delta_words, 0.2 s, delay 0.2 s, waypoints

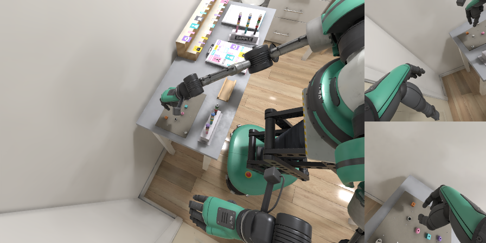R -114 649 340, -3 100 -8, -91 0 41, 9, tips 15 29 124, 15 62 124, 6 43 73, -10 40 65, -21 39 59. L 42 521 -37, 0 100 0, 98 0 -22, 96, tips 15 12 123, 21 -106 124, 4 -106 125, -13 -107 122, -28 -104 102. Base. Camera 1537, -9 92 39, 100 10 0

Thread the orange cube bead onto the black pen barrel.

R left 20 down 15 tipnear 1 cw 4 open 1t500500500i500503501m500500500r500500501l500500499 L down 1 B500500500
